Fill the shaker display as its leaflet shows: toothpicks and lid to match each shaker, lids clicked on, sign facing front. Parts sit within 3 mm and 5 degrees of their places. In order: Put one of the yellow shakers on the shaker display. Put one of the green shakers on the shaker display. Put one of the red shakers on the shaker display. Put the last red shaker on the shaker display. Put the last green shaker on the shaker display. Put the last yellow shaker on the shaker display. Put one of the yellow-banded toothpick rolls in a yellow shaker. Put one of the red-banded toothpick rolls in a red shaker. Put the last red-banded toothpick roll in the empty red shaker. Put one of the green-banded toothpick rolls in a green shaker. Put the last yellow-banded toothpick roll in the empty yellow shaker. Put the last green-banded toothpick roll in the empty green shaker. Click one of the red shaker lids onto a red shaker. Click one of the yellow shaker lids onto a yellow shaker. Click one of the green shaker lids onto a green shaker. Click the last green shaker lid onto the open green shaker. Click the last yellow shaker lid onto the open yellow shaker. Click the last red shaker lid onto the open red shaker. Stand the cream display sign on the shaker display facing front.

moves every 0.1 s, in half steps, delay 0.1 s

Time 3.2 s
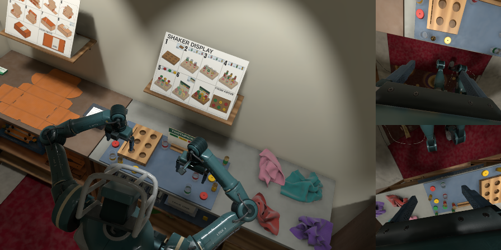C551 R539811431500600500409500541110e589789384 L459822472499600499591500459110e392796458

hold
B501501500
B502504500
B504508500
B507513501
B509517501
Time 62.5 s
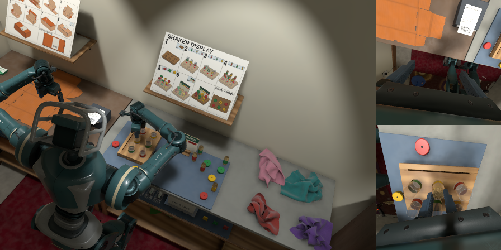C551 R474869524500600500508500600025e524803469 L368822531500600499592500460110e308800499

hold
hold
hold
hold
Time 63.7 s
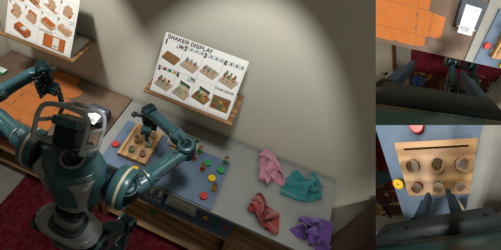C551 R491865518500600500521500598036e534801459 L368822531500600499592500460110e308800499

R602506461500522500500e546496429 Le500492497
R602504461500522500500
R600504462497522500500
R601506460497522500500
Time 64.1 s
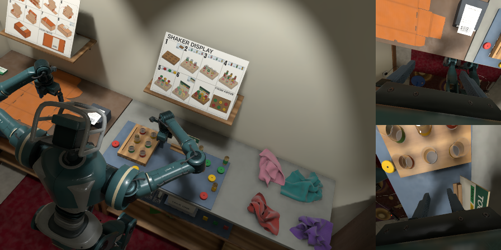C551 R513866509500600501537499593042e545801443 L368821530500600499592500460110e308799499

R601504463500520500500
R602504461500520500500
R601504463500522500500
R600504462498522499500
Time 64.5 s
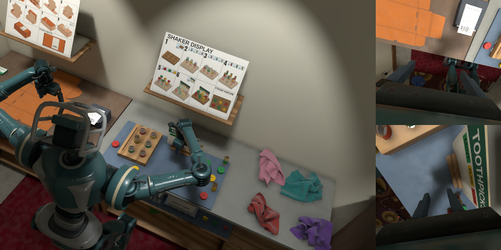C551 R535867501499600500551500586042e550803429 L368822530500600499592500460110e308799499

R600504462498522499500e509502453
R600506462500522500500e507500459
R590506467501520498500e505502468
R576508471501516498500e503506477
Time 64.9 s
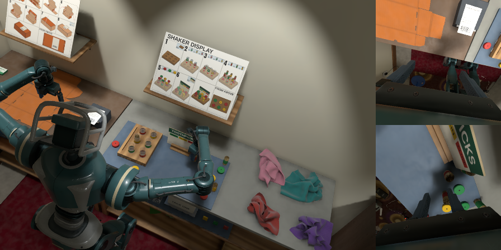C551 R557868493499600500564501577042e552803419 L368822531500600499592500460110e308798499

R555510480500512500500e502506488
R536512487e501504496
R517508495
hold
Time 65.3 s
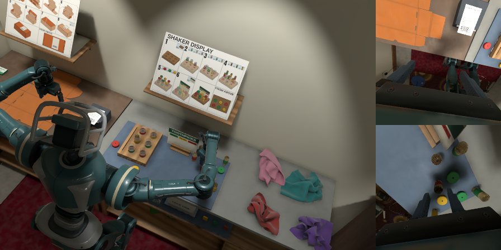C551 R567870489499600500570501572042e553805415 L368821531500600499592500460110e308799499

R500500500
hold
R500500500500502500500
R500508500
R497520500
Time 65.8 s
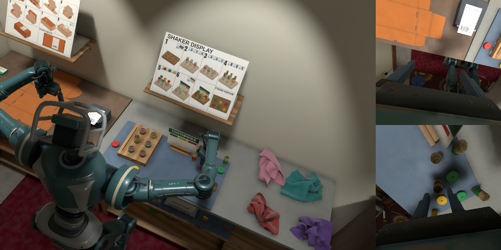C551 R568870489500600500570500571042e553805415 L368822531500600499592500460110e308798499

R497530500
R499532502
R502522501
R500512500
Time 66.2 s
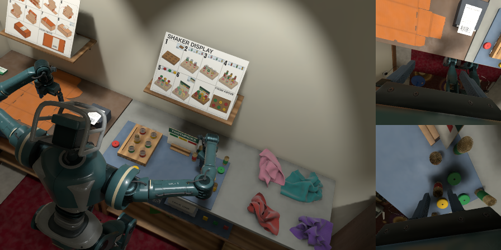C551 R567876489499600500570500571042e553806416 L368822531500600499592500460110e308798499

hold
hold
R500500500500500500478
hold
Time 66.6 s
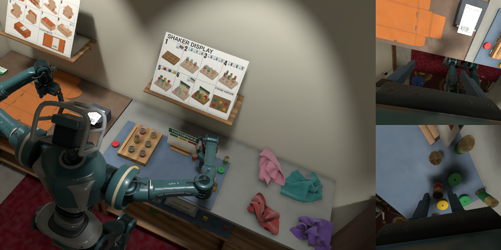C551 R567877489499600500570500571042e553807416 L368822531500600499592500460110e308798499

hold
hold
hold
hold
R500500500500500500493
R500500500500500500504
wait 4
R497486500
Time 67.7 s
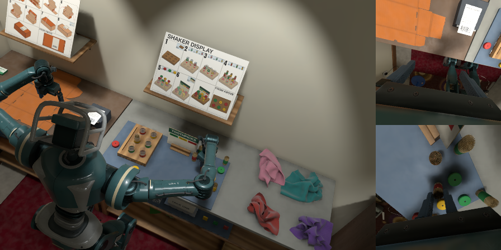C551 R567877489499600500570500571025e553807416 L368822531500600499592500460110e308798499

R492472501
R472466503
R448470507
R426470513
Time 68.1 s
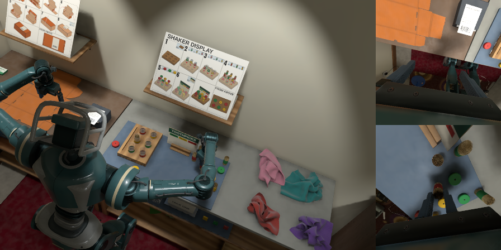C551 R564872489499600500570500571025e553806415 L368822530500600499592500460110e308798499

R409468515
R399468514498500499500e497482520
R395468516e496478525
R395470516
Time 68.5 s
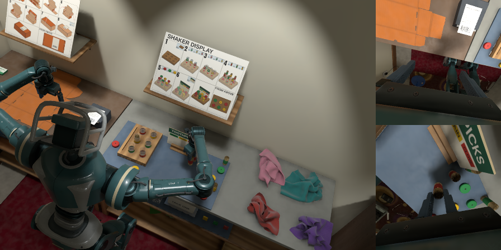C551 R546866492500600500570500571025e552803417 L368822530500600499592500460110e308799499

R395470516
R395470516
R397468517
R397468517
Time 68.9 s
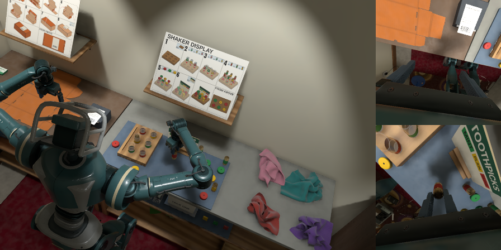C551 R523859496500600500570500571025e551800425 L368822531500600499592500460110e308799499

R395470516e476476563
R398472516e473470560
R401474516
R410482513
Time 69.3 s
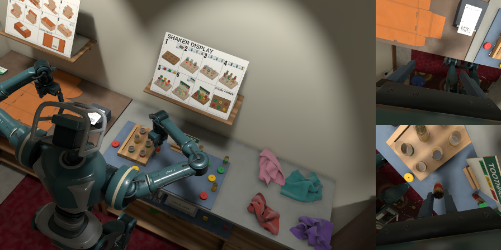C551 R501852499500600500570500571025e546794439 L368822531499600499592500460110e308799499

R427492511
R453506508
R473516504
R489514501
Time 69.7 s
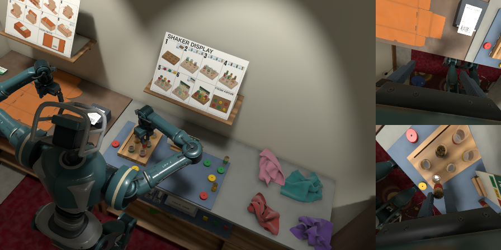C551 R485850502500600500570500571025e539792449 L368822531500600499592500460110e308799499

hold
hold
hold
R500516500
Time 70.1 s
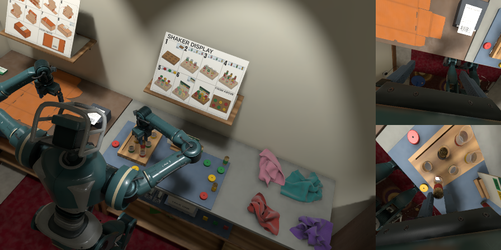C551 R484852502500600500570500571025e539793450 L368822531500600499592500460110e308799499

R500534500
R500540500
R499538502
R500540500
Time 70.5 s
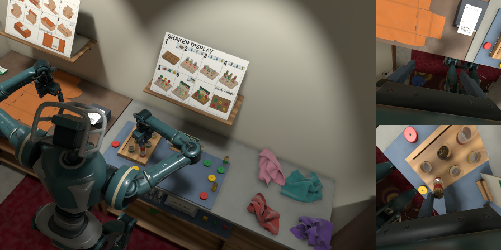C551 R484859502500600500570500571025e539796451 L368822531500600499592500460110e308799499

R500544500
R500536500
R500526500
R500516500
